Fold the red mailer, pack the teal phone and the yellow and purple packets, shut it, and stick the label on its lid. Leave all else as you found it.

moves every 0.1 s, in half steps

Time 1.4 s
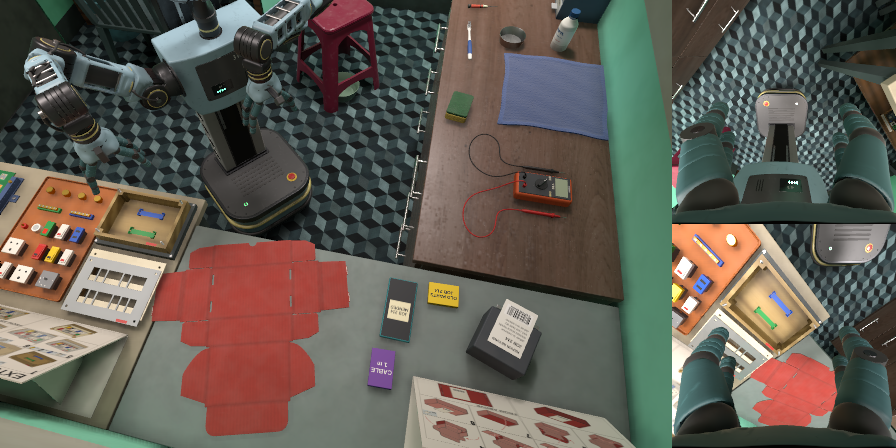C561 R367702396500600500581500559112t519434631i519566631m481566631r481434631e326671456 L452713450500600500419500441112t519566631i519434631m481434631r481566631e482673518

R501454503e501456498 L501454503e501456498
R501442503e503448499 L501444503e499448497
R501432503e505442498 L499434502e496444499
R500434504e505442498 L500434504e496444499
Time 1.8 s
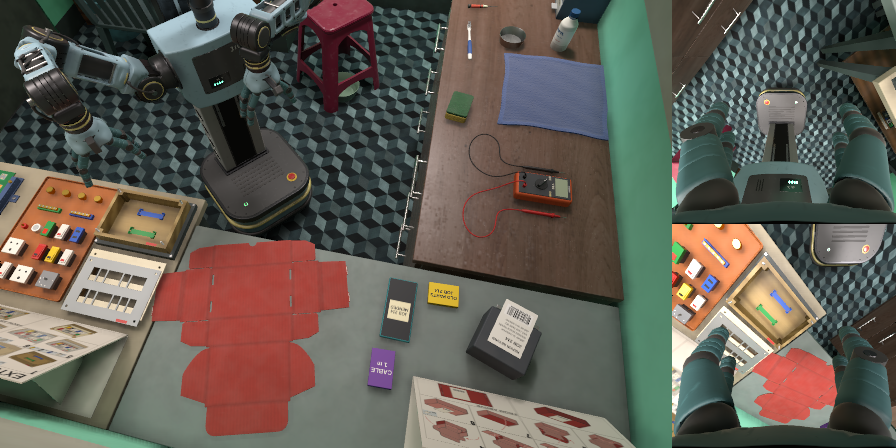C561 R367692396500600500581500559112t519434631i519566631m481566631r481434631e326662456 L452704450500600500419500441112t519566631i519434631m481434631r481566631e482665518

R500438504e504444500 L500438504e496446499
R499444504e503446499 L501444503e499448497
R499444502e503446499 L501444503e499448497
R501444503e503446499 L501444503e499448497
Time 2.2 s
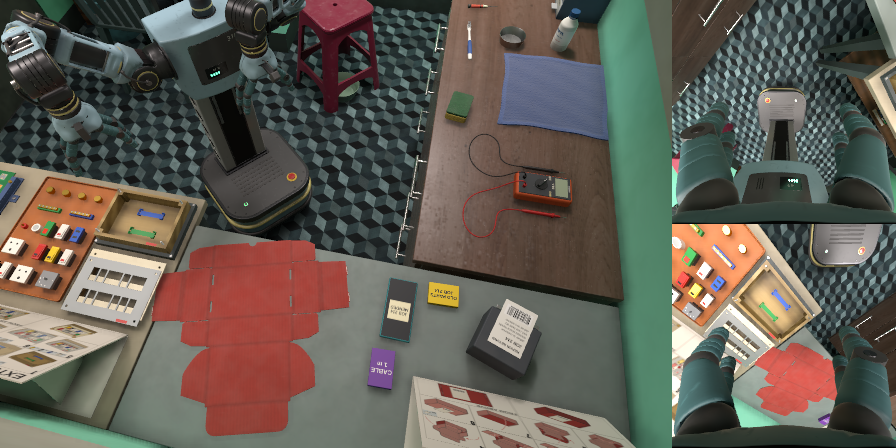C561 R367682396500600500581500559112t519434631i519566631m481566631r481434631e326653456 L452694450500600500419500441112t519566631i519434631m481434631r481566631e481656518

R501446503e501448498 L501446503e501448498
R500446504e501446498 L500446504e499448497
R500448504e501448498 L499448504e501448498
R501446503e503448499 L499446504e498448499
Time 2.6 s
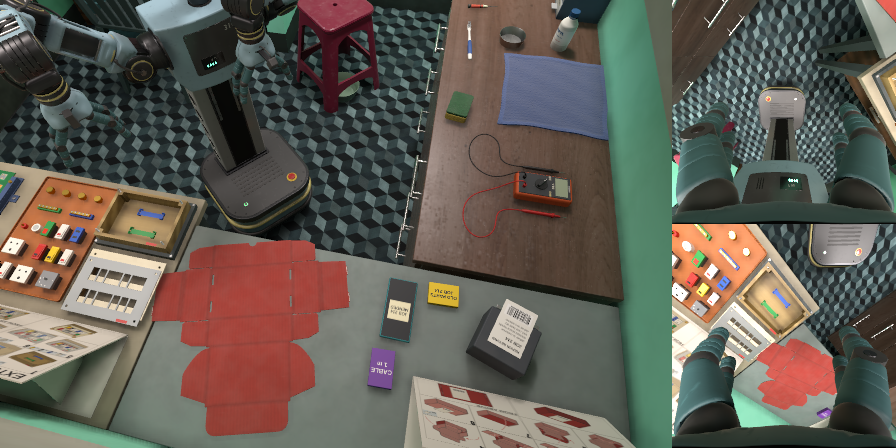C561 R367673396500600500581500559112t519434631i519566631m481566631r481434631e326644456 L452685450500600500419500441112t519566631i519434631m481434631r481566631e482647518

R501446503e501448498 L501448503e499448497
R501444503e501446498 L501446503e499448497
R500444504e501446498 L501446503e501446498
R500444504e501446498 L500446504e501446498
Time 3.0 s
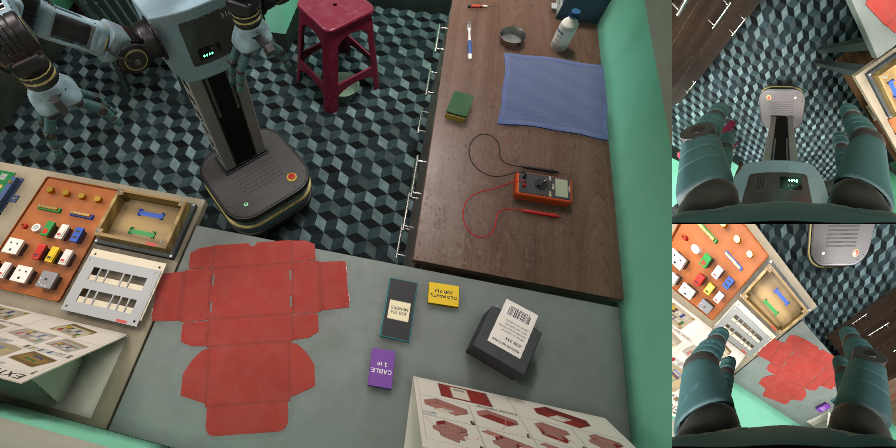C561 R367665396500600500581500559112t519434631i519566631m481566631r481434631e326635456 L452677450500600500419500441112t519566631i519434631m481434631r481566631e481638518

R499446504e501446498 L500446504e501446498
R499446502e501446498 L500446504e501446498
R501444503e503444499 L501444503e499446497
R501444503e503444499 L501444503e499446497
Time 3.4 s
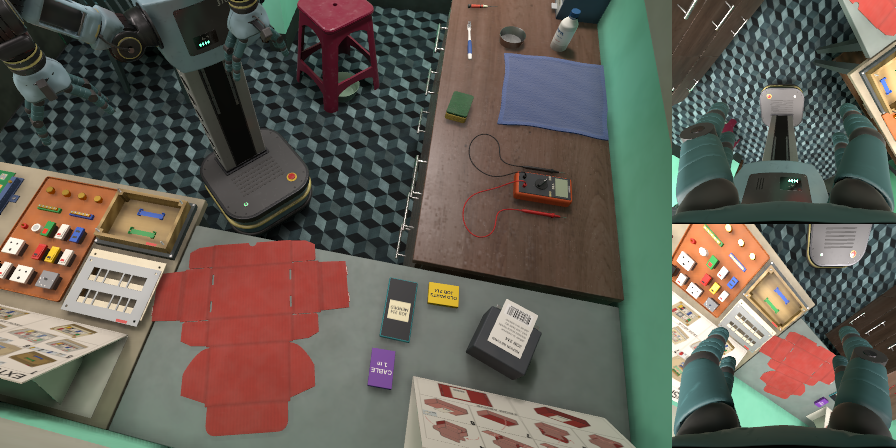C561 R367655396500600500581500559112t519434631i519566631m481566631r481434631e326626456 L452667450500600500419500441112t519566631i519434631m481434631r481566631e482628518

R500444504e501446498 L501444503e499446497
R500446504e501446498 L500448504e501446498
R500454504e496448499 L499454504e503448499
R500464504e496456499 L500464504e503456499
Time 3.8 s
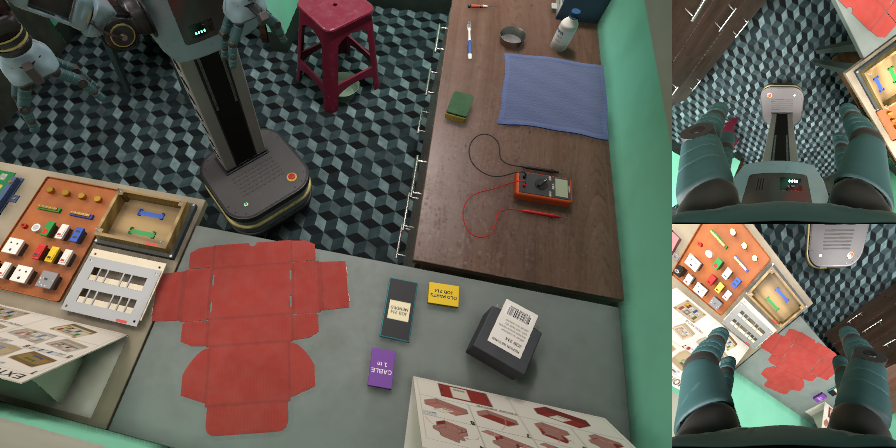C561 R367647396500600500581500559112t519434631i519566631m481566631r481434631e326616456 L452659450500600500419500441112t519566631i519434631m481434631r481566631e482619518

R500476504e498472499 L501476503e503472499
L501488503
hold
hold
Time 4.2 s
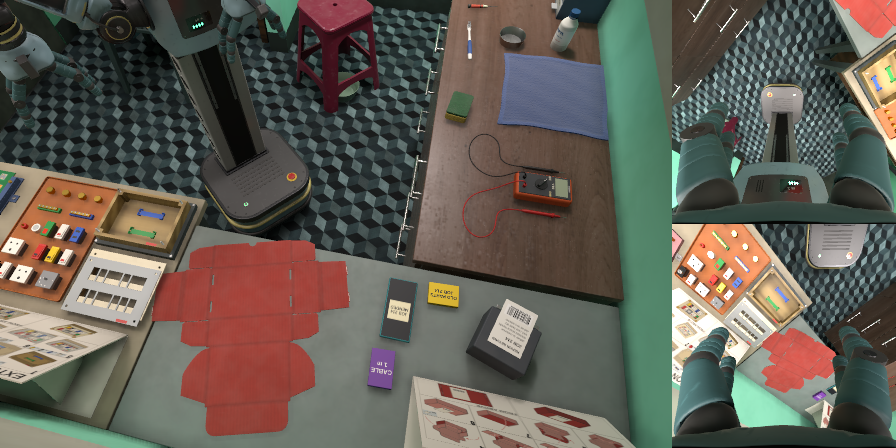C561 R367644396500600501581500559112t519434631i519566631m481566631r481434631e325613456 L452655450500600500419500441112t519566631i519434631m481434631r481566631e482616518

hold
R500496504498498499500
R504496508499492497500
R509498516497482497500
R514498525494470493500
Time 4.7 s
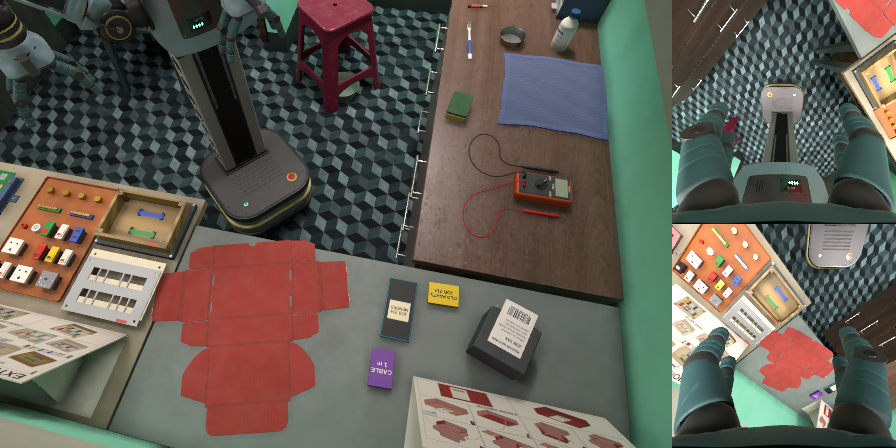C561 R368644397501600500578499562112t519434631i519566631m481566631r481434631e325613456 L452655450500600500419500441112t519566631i519434631m481434631r481566631e482616518

R520498533490460492500
R524496539485452490500
R524494543476448489500
R521496536464454493500
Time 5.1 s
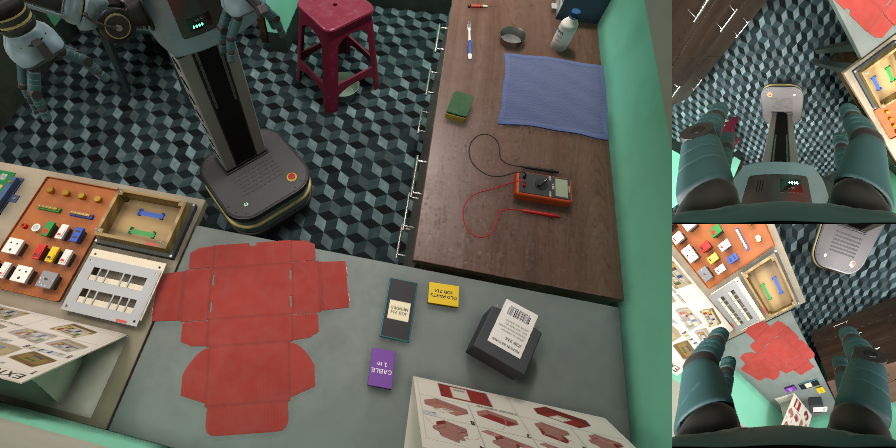C561 R371643402507599492560502580112t519434631i519566631m481566631r481434631e318617458 L452655450500600500419500441112t519566631i519434631m481434631r481566631e482616518

R513496518450474496500e444540519
R502492488433506496500e446540525
R490484458421538489500e451538529
R480470435415560477500
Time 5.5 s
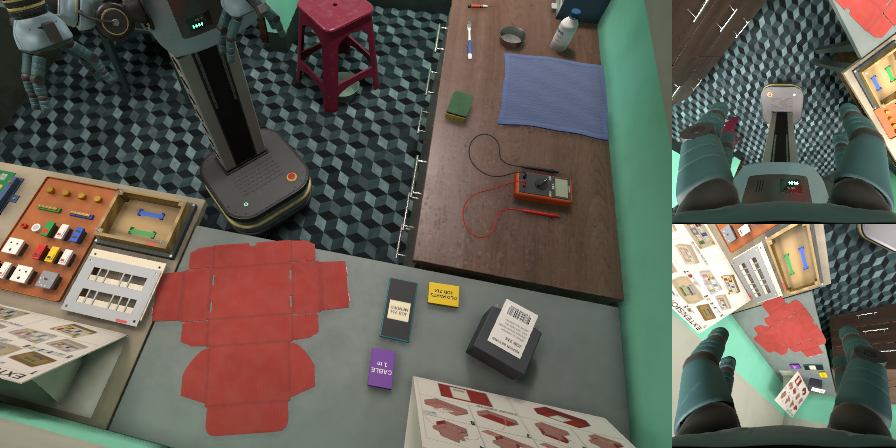C561 R372643400510591459558529576112t519434631i519566631m481566631r481434631e309623462 L452655450500600500419500441112t519566631i519434631m481434631r481566631e482616518

R472454426410570462500
R473440430408566448500
R481428442407554435500e466528540
R499420457407534424500e468530539
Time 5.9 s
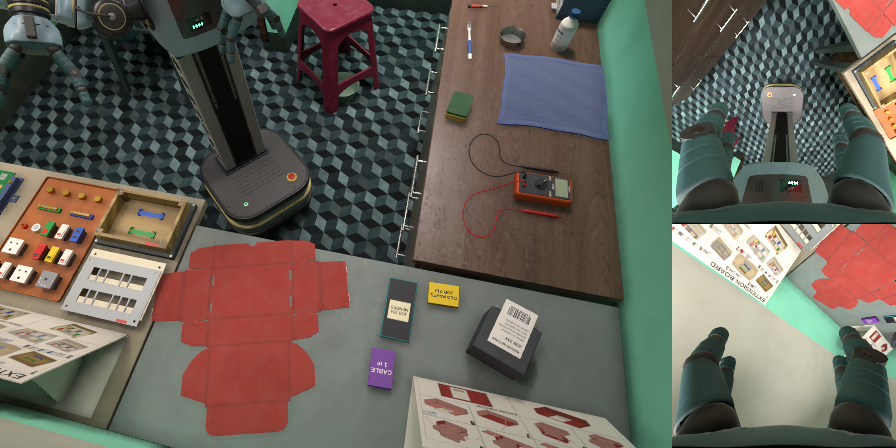C561 R368633387505555417588537529112t519434631i519566631m481566631r481434631e303628468 L452655450500600500419500441112t519566631i519434631m481434631r481566631e482616518

R527420474410508415500e467538530
R573432489421472415500e470552506
R629464499439430424500e475568469
R678510505461398445500e488582425
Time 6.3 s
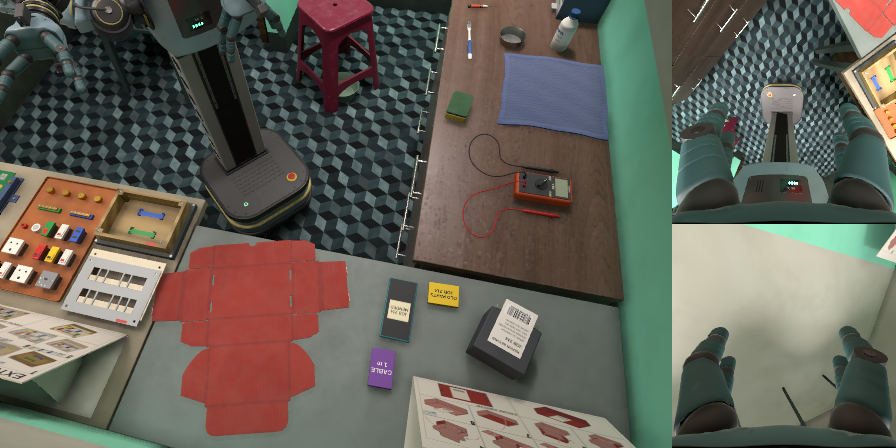C561 R378620382527504404596503527112t519434631i519566631m481566631r481434631e298636470 L452655450500600500419500441112t519566631i519434631m481434631r481566631e482616518

R706564514480378469500e505596389
R713614531486370491500e527606371
R703650562486370503500
R686674608474370512500
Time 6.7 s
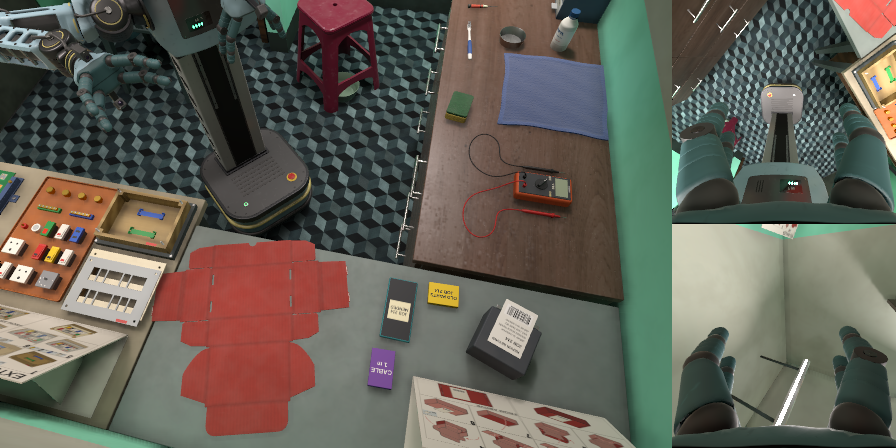C561 R414634387583489445555499584112t519434631i519566631m481566631r481434631e301653450 L452655449500600500419500441112t519566631i519434631m481434631r481566631e482616518

R659686658456370520500
R626688693431374525500
R587688701411384533500e578586433
R551686684394396537500e576558445
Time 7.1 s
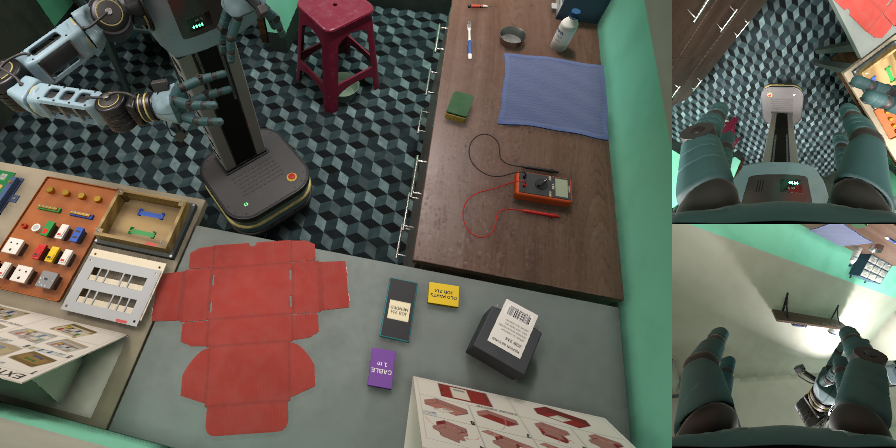C561 R438664417598495517486534593112t519434631i519566631m481566631r481434631e313672435 L452655449500600500419500441112t519566631i519434631m481434631r481566631e482615518

R521682649387408539500e569530453
R498680606385416540500e565516458
R482674566388422543500e566506461
R470664527391428545500e563496464
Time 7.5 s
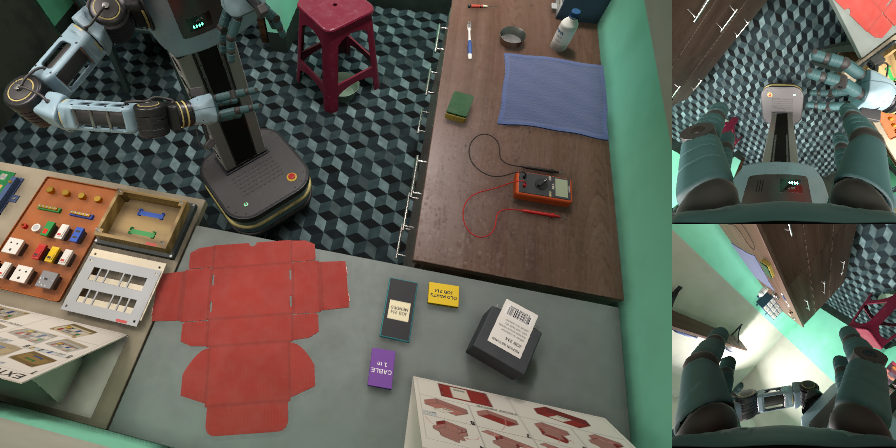C561 R439695439576539552439570536112t519434631i519566631m481566631r481434631e323676428 L452655450500600500419500441112t519566631i519434631m481434631r481566631e482615518

R463648495395434546500e564490466
R460628466402442544500e560488471
R458604446408450545500e554486475
R459578433416458541500e548482480
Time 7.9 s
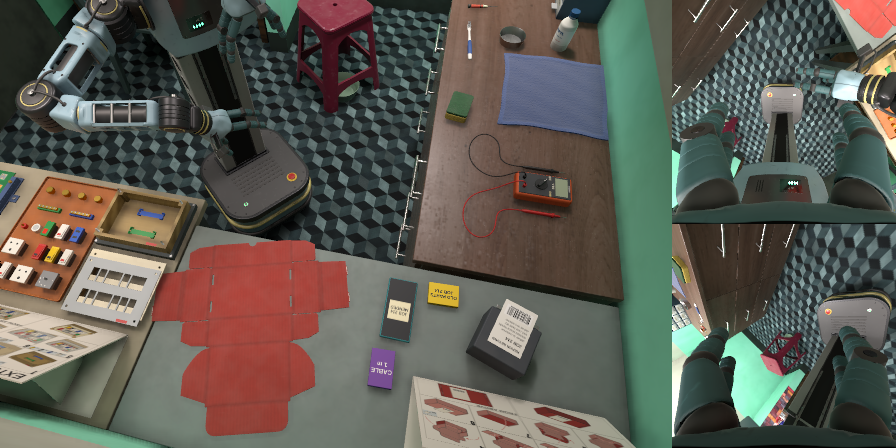C561 R432719435543582539421555472112t519434631i519566631m481566631r481434631e333675423 L452655450500600500419500441112t519566631i519434631m481434631r481566631e482615518

R464556426425464540500e543482482
R468536426433470535500e540480485
R473522430441476531500
R478512440452482527500
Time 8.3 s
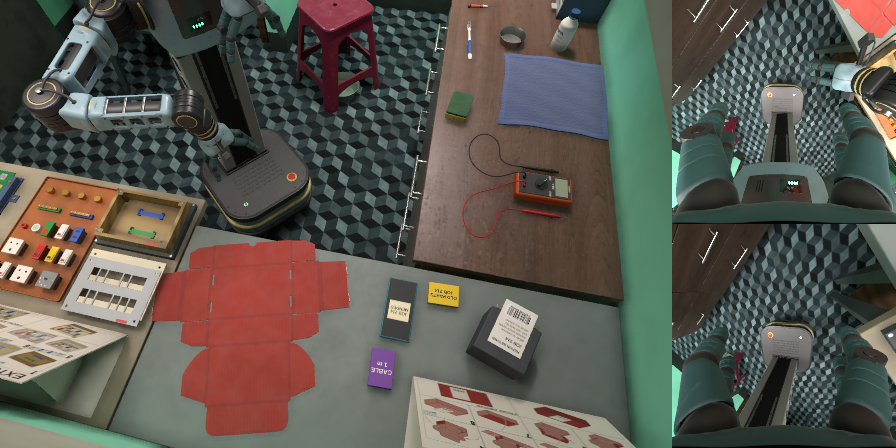C561 R426728422519598508422520441112t519434631i519566631m481566631r481434631e339672421 L452655450500600500419500441112t519566631i519434631m481434631r481566631e482615518

R483504453463486520500
R489500468474492514500
R494498483485496507500
R498498493492498504500
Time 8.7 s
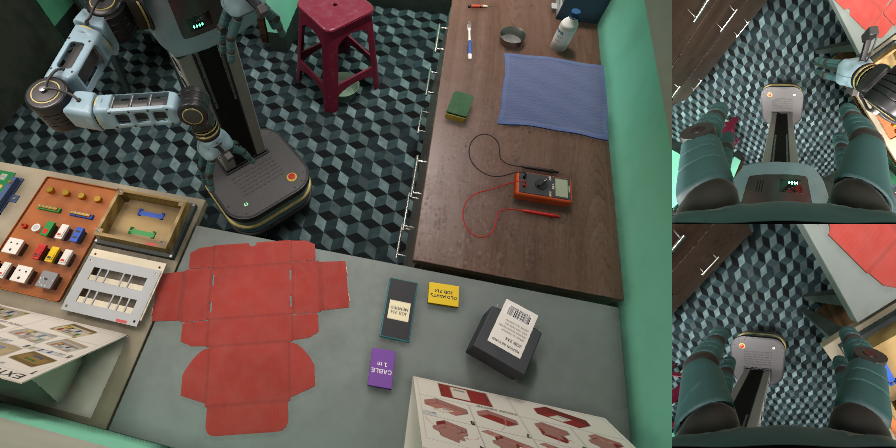C561 R423728415510599491425502434112t519434631i519566631m481566631r481434631e341670420 L452655450500600500419500441112t519566631i519434631m481434631r481566631e482615518

hold
hold
hold
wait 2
R500498506
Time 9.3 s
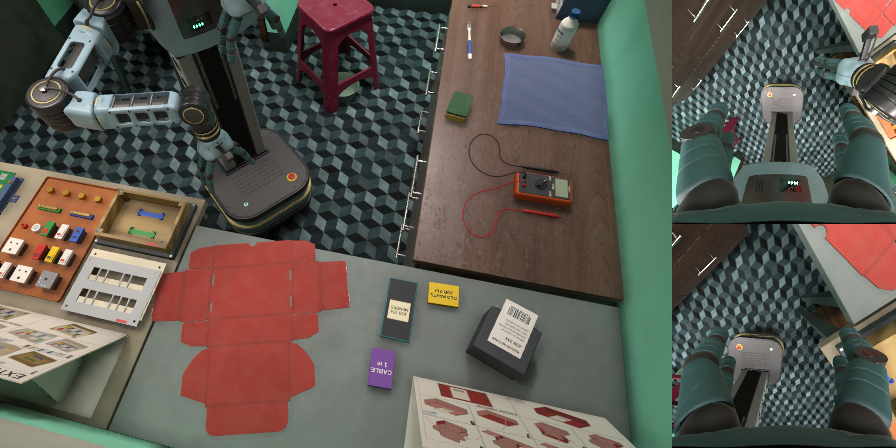C561 R423728414509599490425500434112t519434631i519566631m481566631r481434631e342670420 L452655450500600500419500441112t519566631i519434631m481434631r481566631e482615518

hold
hold
R500498504
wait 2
L500500504
L502512505
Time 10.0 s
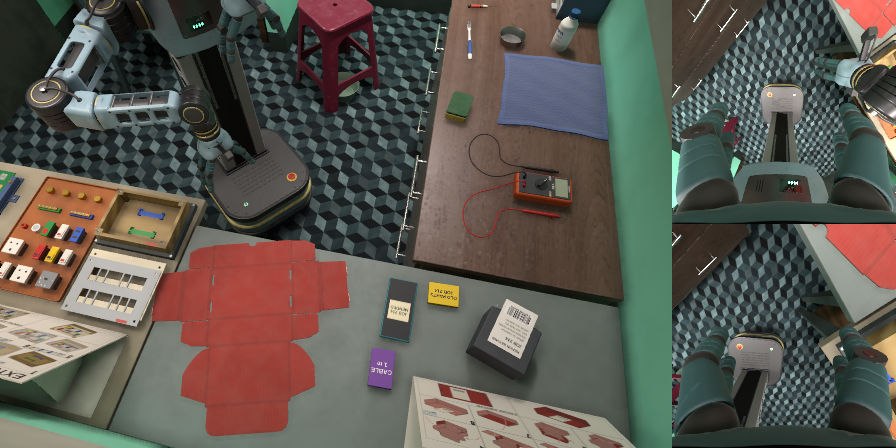C561 R423728415509599490425500434112t519434631i519566631m481566631r481434631e342670420 L452655450500600500419500441112t519566631i519434631m481434631r481566631e482615518

L507532505504500500500e515520489
L511562506510502497500e528538476
L514594509514504497500e542558469
L514622514515504495500e554578465
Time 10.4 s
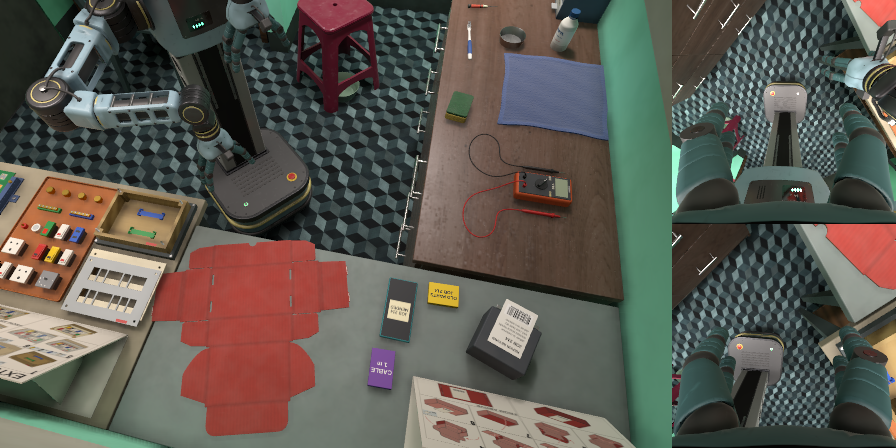C561 R423728415510599490425500434112t519434631i519566631m481566631r481434631e342670420 L453662450501600504419503442112t519566631i519434631m481434631r481566631e486620516

L511644521512506496500e561600463
L504656529510508497500e566622467
L494664538506508500500e566642473
L481662544500508504500e560658482
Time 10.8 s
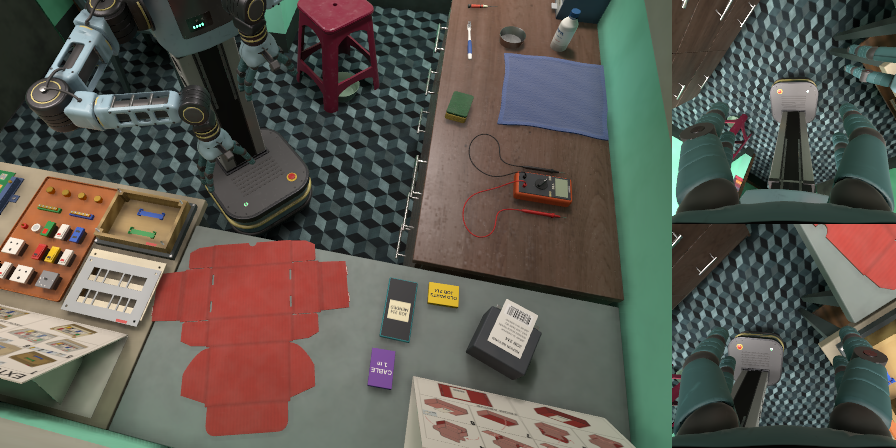C561 R423728415510599490425500434112t519434631i519566631m481566631r481434631e342670420 L454690454503599511417509446112t519566631i519434631m481434631r481566631e497639510

L470654551493506508500e556668500
Re504498500 L462640554487502512500e544670514
L457622558481496516500e533668532
L453604557480490518500e522662544
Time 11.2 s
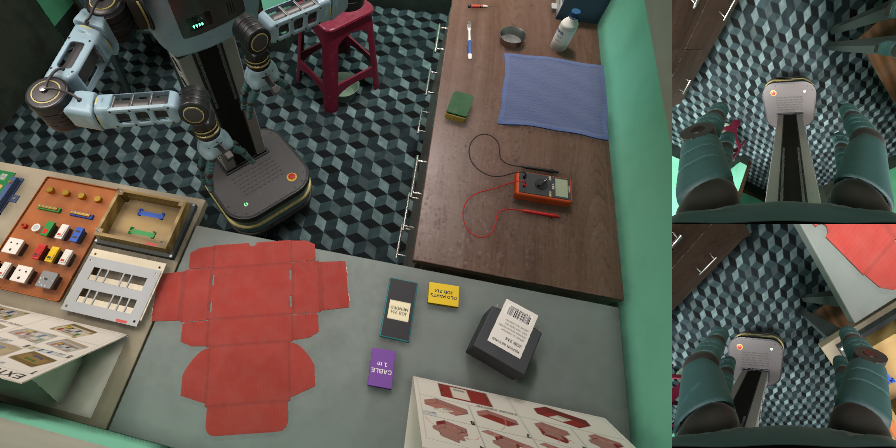C561 R423728415510599490425500434112t519434631i519566631m481566631r481434631e342670420 L448714462498600506415501447112t519566631i519434631m481434631r481566631e505667511

L454582553478486519500e510650553
L458562548478482519500e502630558
L465546542480482518500e496610561
L471532536484482515500e494588555
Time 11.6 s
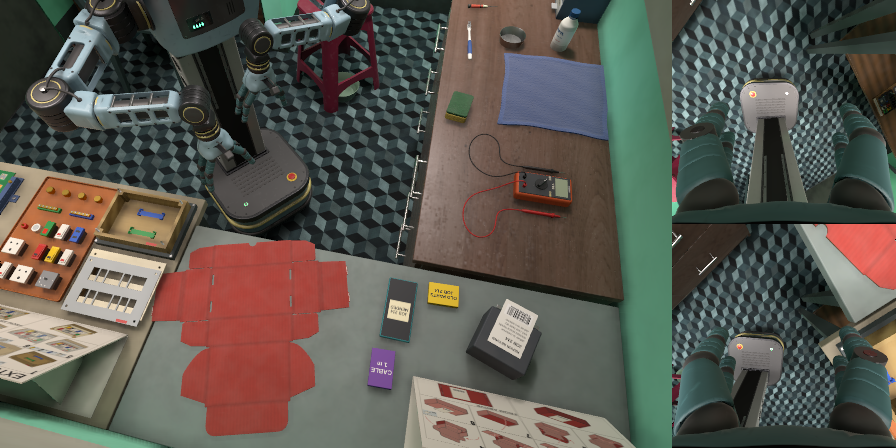C561 R423728415510599490425500434112t519434631i519566631m481566631r481434631e342670420 L441726470487599492421485440112t519566631i519434631m481434631r481566631e506690521

L479522528487484512500e492564544
L486512520490488509500e494542532
Le497524520
hold
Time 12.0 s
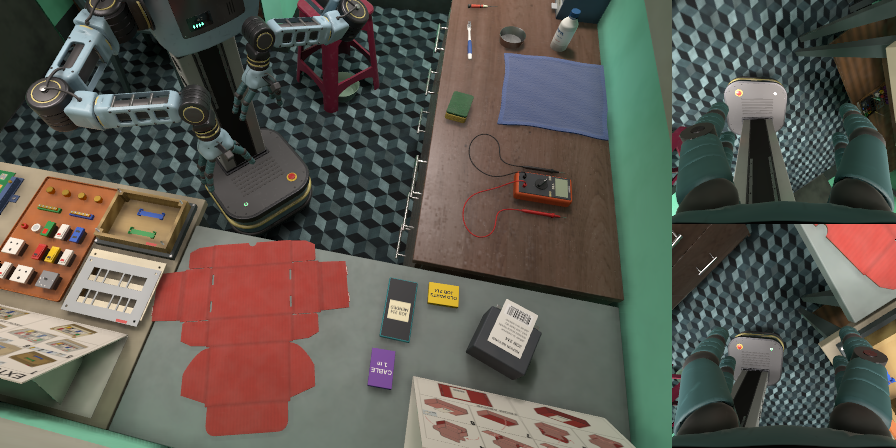C561 R423728415509599490425500434112t519434631i519566631m481566631r481434631e342670420 L438729473482597484427476436112t519566631i519434631m481434631r481566631e505699527

L499500504
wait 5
L499498504
hold
hold
hold
hold
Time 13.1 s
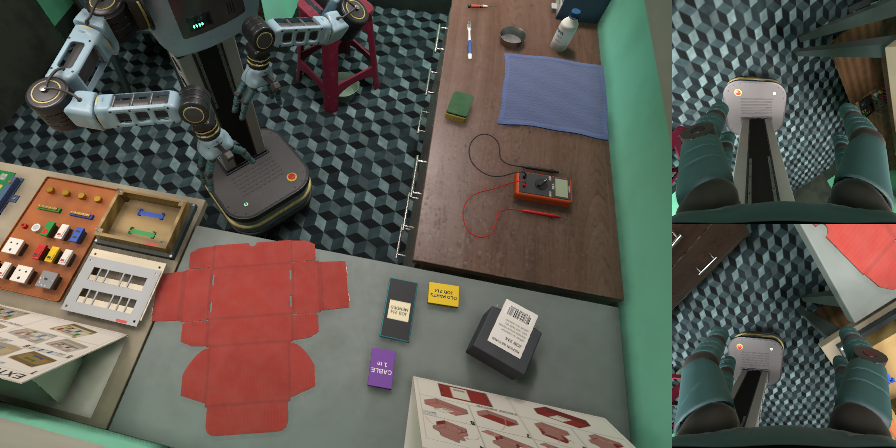C561 R423728415509599490425500434112t519434631i519566631m481566631r481434631e342670420 L438729474482597484427476436112t519566631i519434631m481434631r481566631e505699527

B504502497
B510504493
B516507487
B522510483
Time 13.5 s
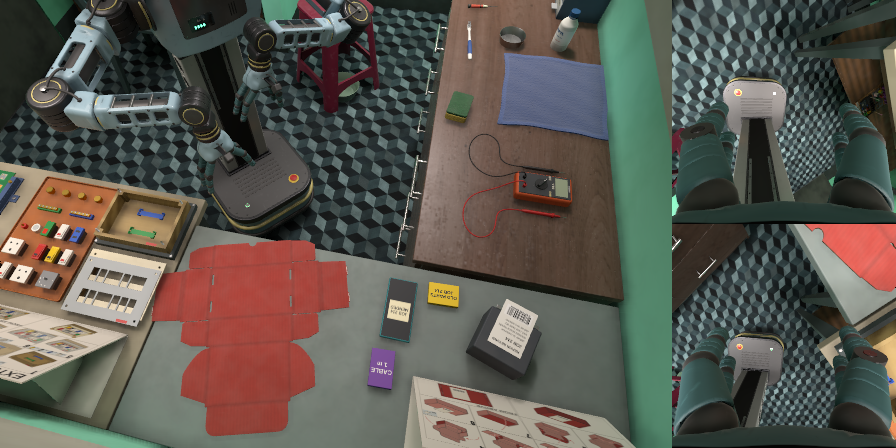C561 R424728412509599490424500435112t519434631i519566631m481566631r481434631e343670419 L440729471482597485426476437112t519566631i519434631m481434631r481566631e508699523

L504500501 B529513478
B535514474
B540516470
B544518466
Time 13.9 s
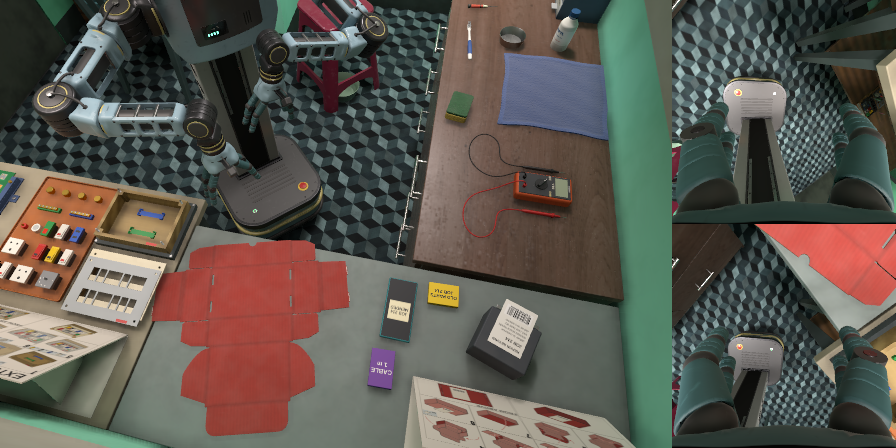C561 R428728402508599489419500441112t519434631i519566631m481566631r481434631e348670415 L448729459480597486421476443112t519566631i519434631m481434631r481566631e520699506

B548520463
B552522460
B556523458
B559523456
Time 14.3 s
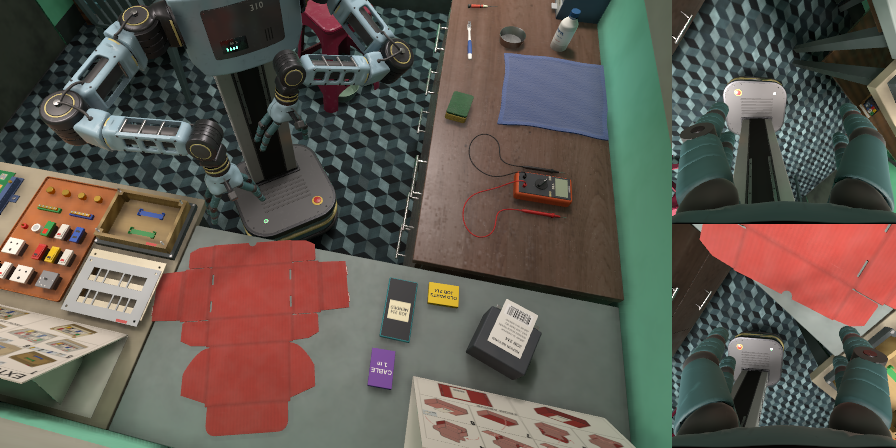C561 R432728386507599488413500451112t519434631i519566631m481566631r481434631e354670408 L459729441479597489415476453112t519566631i519434631m481434631r481566631e536699478

B560524455
B561524454
B561524453
B561524453
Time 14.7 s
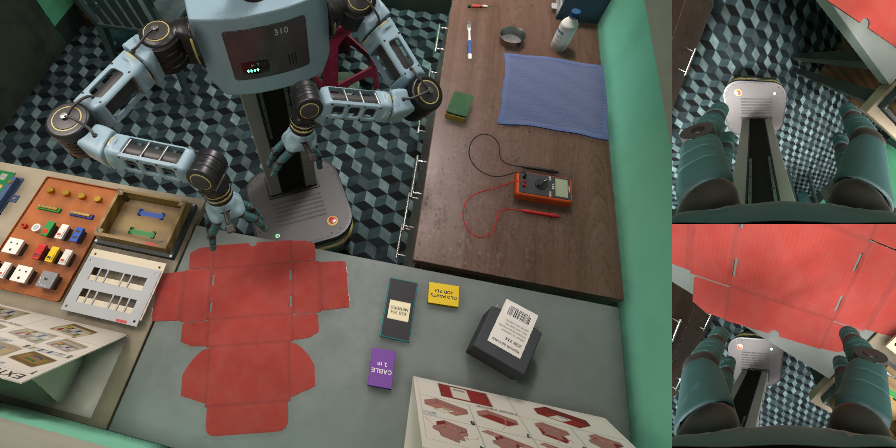C561 R435728366505599487407500464112t519434631i519566631m481566631r481434631e360670399 L469729416477597492409476465112t519566631i519434631m481434631r481566631e551699443

B560524454
B558524456
B555523458
B552521460
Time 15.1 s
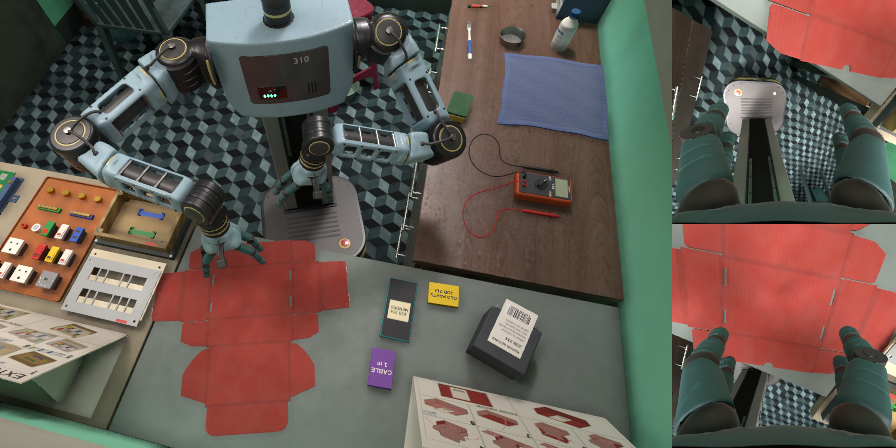C561 R435728347503599487403500477112t519434631i519566631m481566631r481434631e365670390 L476729392476597495406476478112t519566631i519434631m481434631r481566631e560699408

B549520463
B545518466
B540516470
B534514474
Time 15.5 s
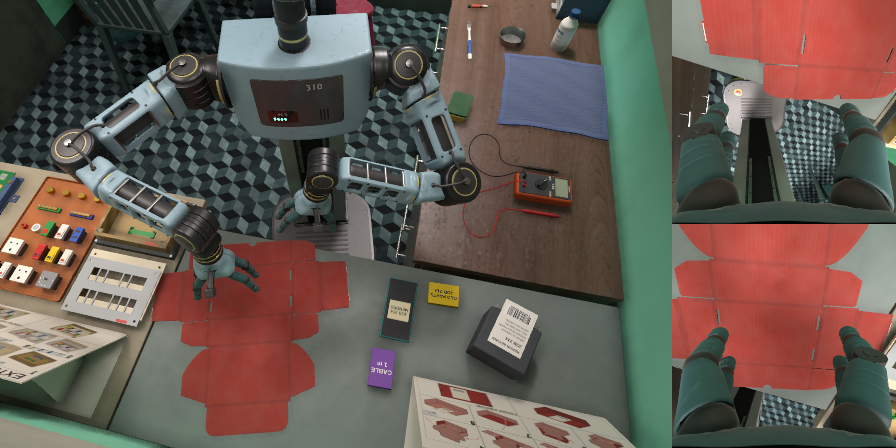C561 R433728332502599486401500487112t519434631i519566631m481566631r481434631e368670383 L478729373476597498404476487112t519566631i519434631m481434631r481566631e563699380

B528513478
B522510483
B516507488
B510504493
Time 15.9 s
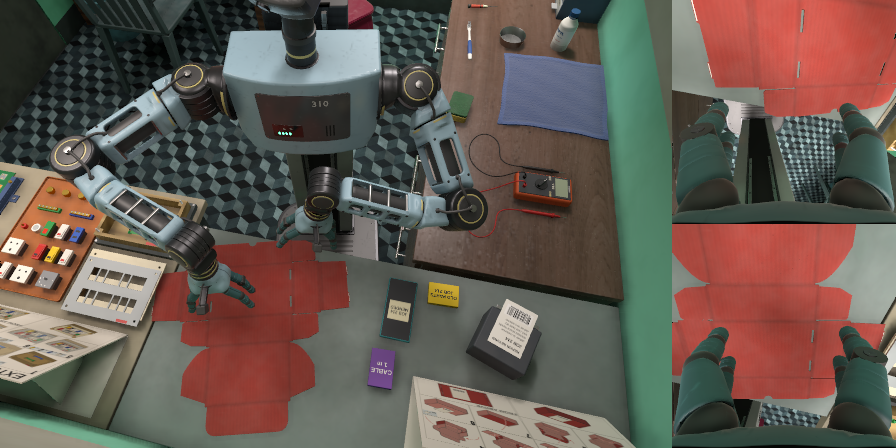C561 R431728325501599486400500493112t519434631i519566631m481566631r481434631e369670379 L478729363476597499403476493112t519566631i519434631m481434631r481566631e564699365

hold
hold
hold
hold
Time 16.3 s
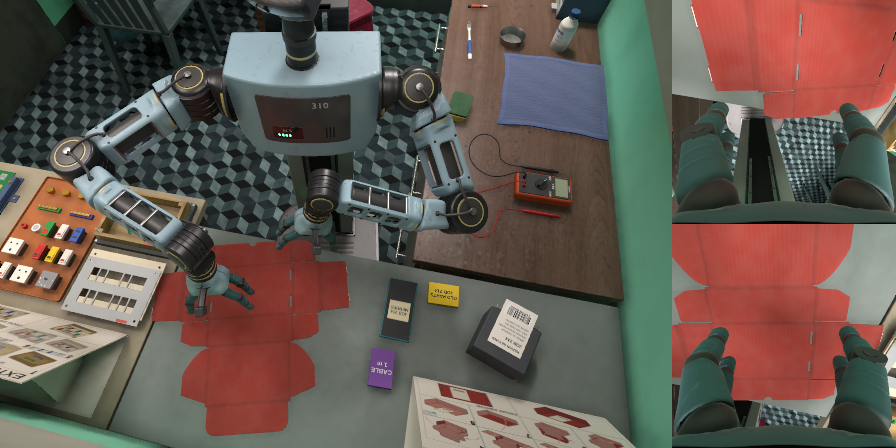C561 R431728325501599486400500493112t519434631i519566631m481566631r481434631e369670378 L478729363476597499403476493112t519566631i519434631m481434631r481566631e564699364

hold
hold
hold
hold
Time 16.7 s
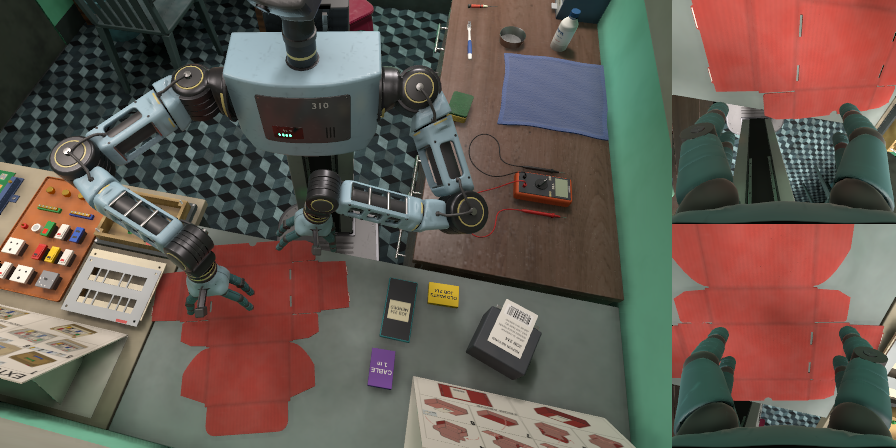C561 R431728324501599486400500493112t519434631i519566631m481566631r481434631e369670378 L478729362476597499403476493112t519566631i519434631m481434631r481566631e564699364

R498538516t500507500i500493500m500493500r500507500 L501522509t500493500i500507500m500507500r500493500
R498578529t500512500i500488500m500488500r500512500 L500544513t500488500i500512500m500512500r500488500
R495606537t500511500i500489500m500489500r500511500 L500562517t500488500i500512500m500512500r500488500
R496608533t500511500i500489500m500489500r500511500 L499566521t500489500i500511500m500511500r500489500
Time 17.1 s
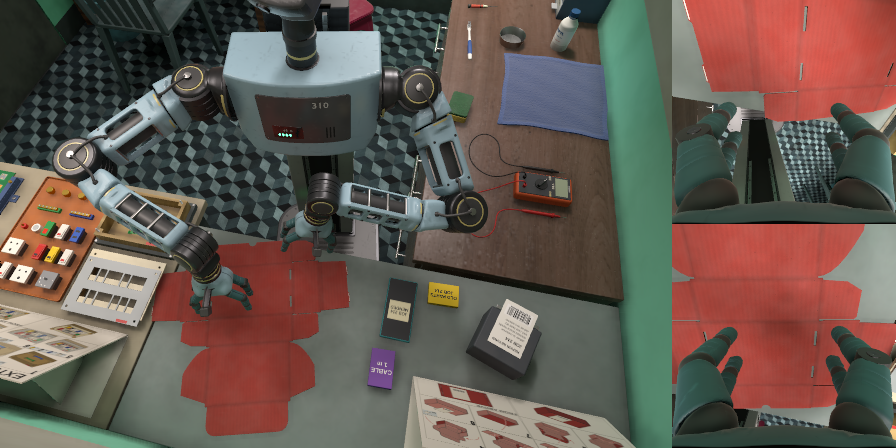C561 R430738328501599486400500493095t519445631i519556632m481556631r481444631e368674380 L478735364476597499403476493095t519555631i519444631m481444631r481556631e565702366

R497598525t500511500i500489500m500489500r500511500 L499568521t500489499i500511500m500511500r500489500
R499584515t500510500i500489500m500489500r500511500 L499568521t500489494i500511496m500511496r500489496
R500566506t500507500i500488500m500488500r500512500 L499568519t500488488i500511491m500511491r500489491
R501550503t500502500i500498500m500498500r500502500 L499564519t500484483i500515484m500515484r500485484
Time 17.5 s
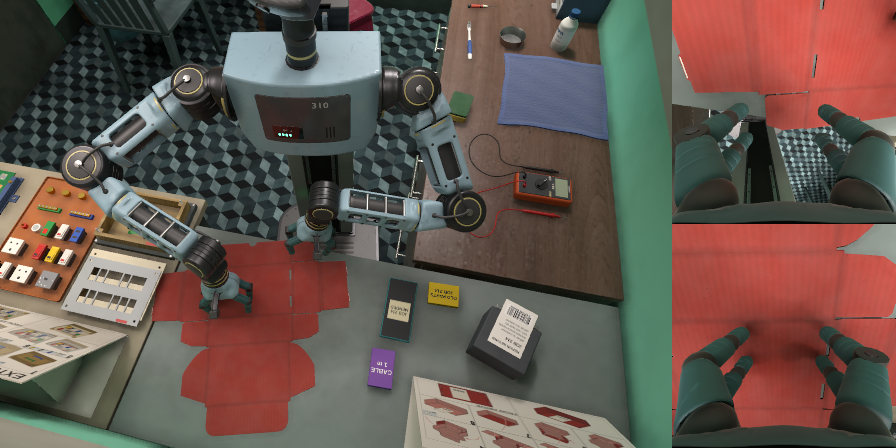C561 R430752330501599486400500493073t519456631i519545632m481545632r481455632e369679381 L478745367476597499403476493071t519542628i519456630m481456630r481544630e566706369

R502530501t500509499i500488499m500488499r500512499 L501546515t500492496i500510497m500510497r500490497
Rt500500499i500501499m500498500r500500501 Lt500492498i500517495m500517495r500483495
Rt500498500m500496501r500499501 Lt500497496i500503494m500503494r500497494
Ri500505500 Lt500498494i500499494m500499494r500501494
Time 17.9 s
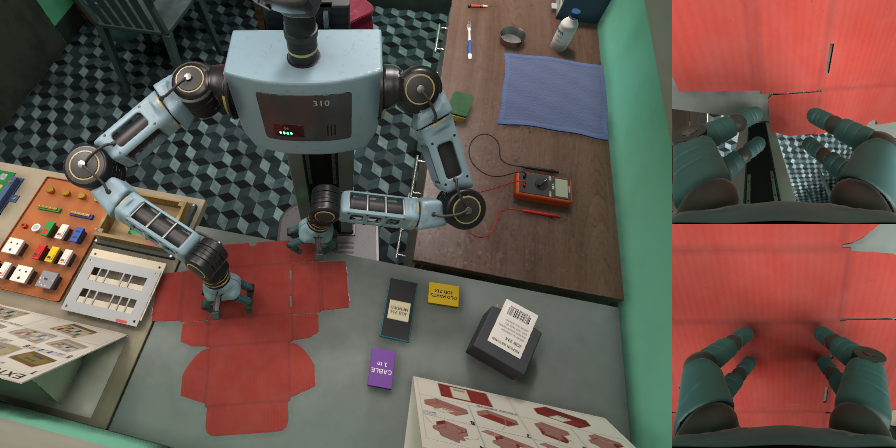C561 R430754330502599487400501493065t519459631i519540631m481546630r481458630e369680380 L478753369476597499403476493039t519528617i519473620m481473620r481527619e567707371

Rm500494502 Li500498494m500498494r500502494
Rr500498502 Lt500497498i500504498m500504498r500496498
Rm500493502 Lt500489494i500517493m500517493r500483493
Rm500492502 L497500497t500498499i500503499m500503499r500497499
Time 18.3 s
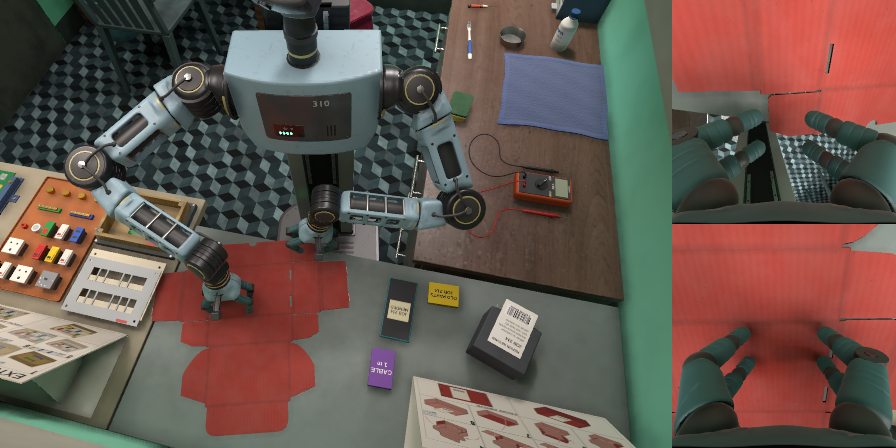C561 R430754330501599487400501493069t519457631i519543631m481546630r481458630e370680380 L478753369476597499403476493032t519524611i519476614m481476614r481524614e567707371

Rr500498502 L496500494t500505501i500496499m500496499r500504499
R497528501m500491502r500498502 L496500492t500507503
Rm500491503r500498502 L496498494
Rm500490503
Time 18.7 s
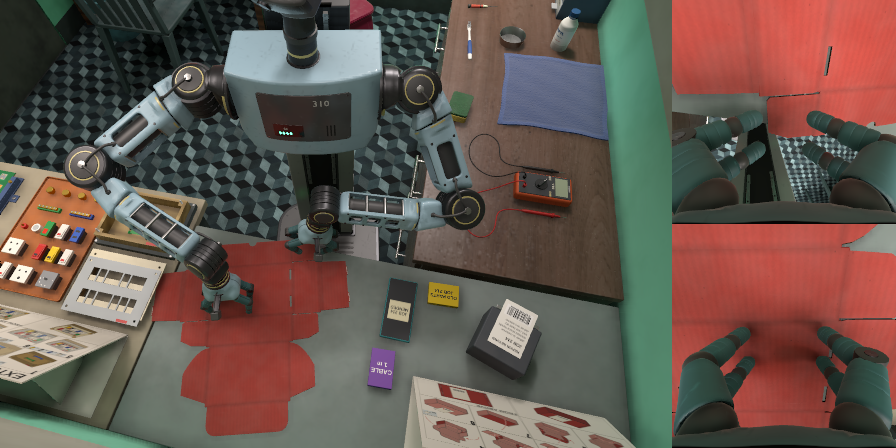C561 R430754330501599488400500493069t519457631i519543631m481545630r481458630e369680380 L477753368476597499403476493039t519528613i519473613m481473613r481527613e566707371

Rr500498502
Rm500490502 L499500497
Rm500489502
R499528502 L502500494
R499502497500500500500i500501500r500497502 L499500497
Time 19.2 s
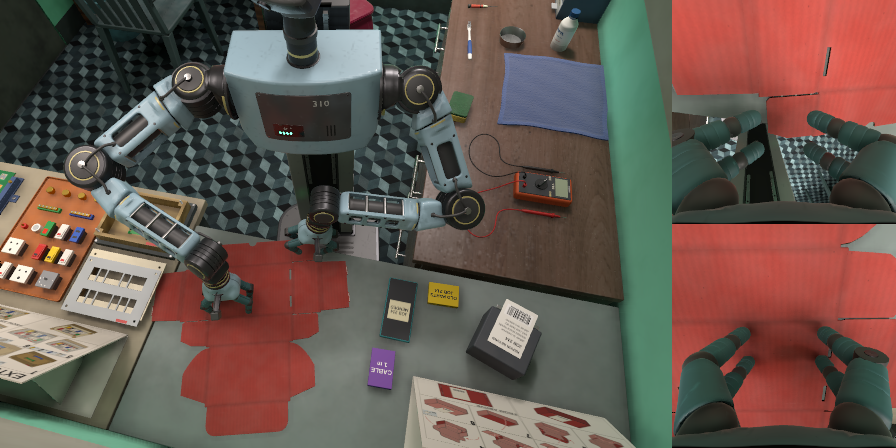C561 R430754330501599488400500493069t519457631i519543631m481545632r481457631e370680380 L477752368476597499403476493041t519528613i519472613m481472613r481528613e566707371

Rm500489501
hold
hold
Rr500499500
